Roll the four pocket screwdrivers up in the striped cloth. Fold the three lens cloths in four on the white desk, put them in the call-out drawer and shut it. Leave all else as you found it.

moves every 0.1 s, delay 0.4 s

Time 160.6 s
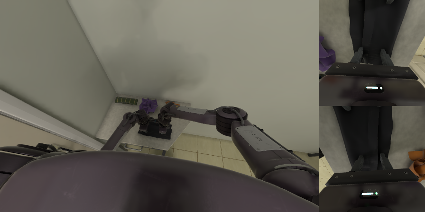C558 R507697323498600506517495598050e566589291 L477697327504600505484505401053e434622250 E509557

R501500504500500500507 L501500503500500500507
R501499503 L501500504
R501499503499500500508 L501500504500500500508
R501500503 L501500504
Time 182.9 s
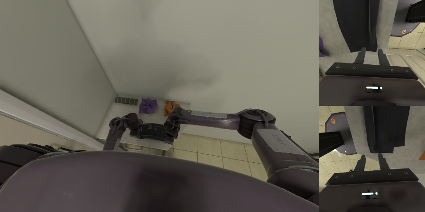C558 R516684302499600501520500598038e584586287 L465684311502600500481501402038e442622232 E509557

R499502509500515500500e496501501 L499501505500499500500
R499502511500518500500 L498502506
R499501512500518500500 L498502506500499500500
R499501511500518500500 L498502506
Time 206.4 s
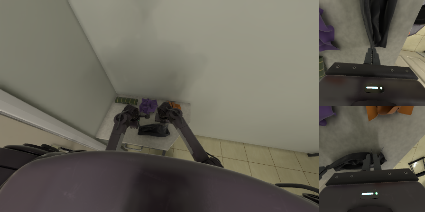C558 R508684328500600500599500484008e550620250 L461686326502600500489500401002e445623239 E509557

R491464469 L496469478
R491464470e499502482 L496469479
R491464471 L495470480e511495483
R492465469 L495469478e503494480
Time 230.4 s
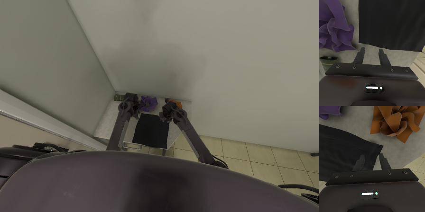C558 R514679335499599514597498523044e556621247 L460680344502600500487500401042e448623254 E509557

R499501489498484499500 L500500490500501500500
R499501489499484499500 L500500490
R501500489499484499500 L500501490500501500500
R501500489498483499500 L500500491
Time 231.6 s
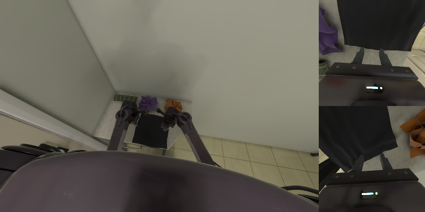C558 R514681322496600506554498584050e555622241 L460681332503600500483500402045e448623242 E509557

R501500490499485499500 L500501490500501500500
R500500494499491500500
hold
hold
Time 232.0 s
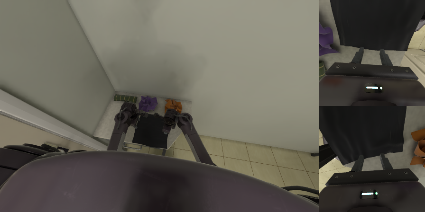C558 R514682317496600503530499595050e554622240 L460681328503600500481500402049e447623239 E509557

R501500499500500500500
hold
hold
R500505499e505499508 L500504498
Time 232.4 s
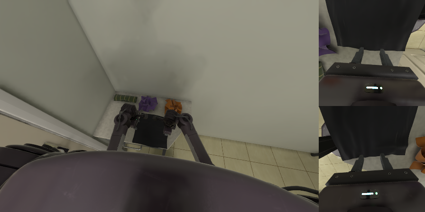C558 R514682315496600501520500598050e553622239 L460682326503600500480500402049e447623237 E509557

R500510499 L500510498
R500512500 L501512499
R500511499 L501511499
R501508499 L500508499
R500505499 L500505498
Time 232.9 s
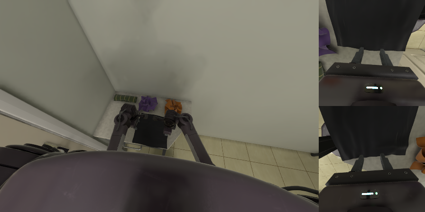C558 R514683315496600501520500598050e553622240 L460682326503600500480500402049e447623237 E509557

R500504499 L501503499
R500504499 L501503499
hold
L500501499
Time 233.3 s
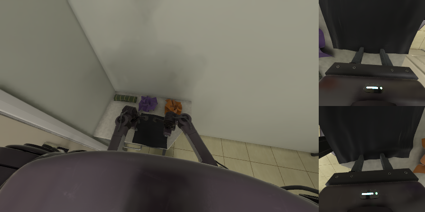C558 R514688315496600501520500598050e557622242 L460687326503600499481500402049e446623237 E509557

hold
R500501499500500500493 L500500499500500500494
hold
hold
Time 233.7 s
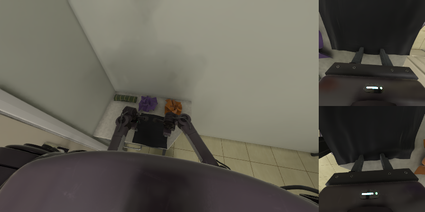C558 R514689315496600501520500598050e558622243 L460689326503600500481500402049e446623237 E509557

R500501499500500500504
hold
hold
R501501499500500500494 L501500499500500500494
hold
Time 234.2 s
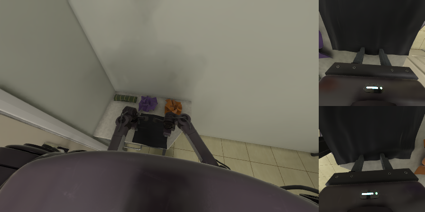C558 R514689315497600501520500598043e558622244 L460689326503600500481500402043e446623237 E509557

hold
hold
hold
hold
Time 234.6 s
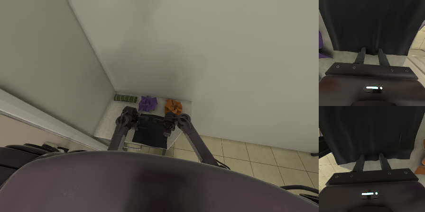C558 R514689316497600501520500598043e558622244 L460689326503600499481500402037e446623237 E509557

R500501499500500500494 L500500499500500500494
hold
hold
hold
hold
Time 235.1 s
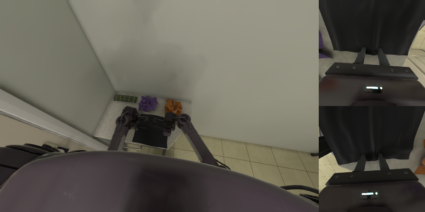C558 R514689316497600501520500598032e558622244 L460689326503600499481500402037e446623237 E509557

hold
R500501498500500500493 L500500499500500500493
hold
hold
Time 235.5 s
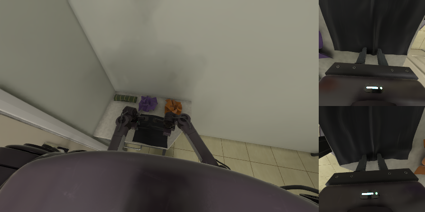C558 R514689316497600501520500598031e558622244 L460689326503600499481500402031e446623237 E509557

hold
R500501499500500501494 L501500500500500500494
hold
hold
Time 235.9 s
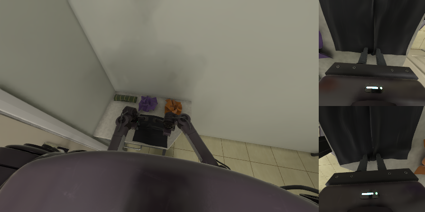C558 R514689315497600501520500598024e558622244 L460689326503600499481500402024e446623237 E509557

L500500499
R501501499500500500493 L500500499500500500494
hold
hold
hold
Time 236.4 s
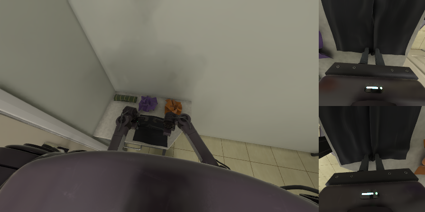C558 R514689316496600501520500598018e558622244 L460689326503600499481500402018e446623238 E509557

R500501499500500500496 L500500499500500500496
hold
L500500499500500500497
hold
R500501498500500500495
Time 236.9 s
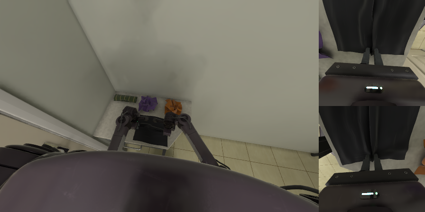C558 R514689316496600501520500598012e558622244 L460689326503600499481500402012e446623238 E509557

hold
hold
R501501499
hold
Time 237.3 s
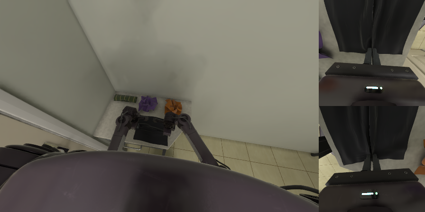C558 R514689316497600501520500598006e558622244 L460689326503600499481500402003e446623238 E509557

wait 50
Re499501495
Re496502489
Re495502487
Re496502488
Re497501490
